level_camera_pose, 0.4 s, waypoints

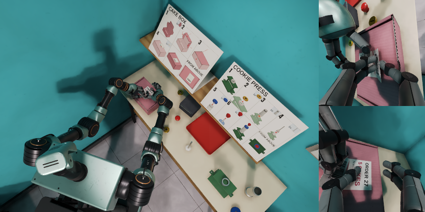R -36 1313 744, -42 52 74, 69 -35 63, 50, tips 0 -34 146, 12 33 147, -12 33 147. L -91 1307 696, 67 74 6, -66 63 -40, 5, tips 0 24 144, 12 1 145, -12 4 144. Base. Camera 2238, 2 91 42, 100 -2 0
R491828436458552574569465563050t500500500i500500500m500500500 L477827424567574506434563460005t500500500i500500500m500500500 B500500500

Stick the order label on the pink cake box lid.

R491829436459553574569464563052t500498500 L476827424567574506434563459003t500499500
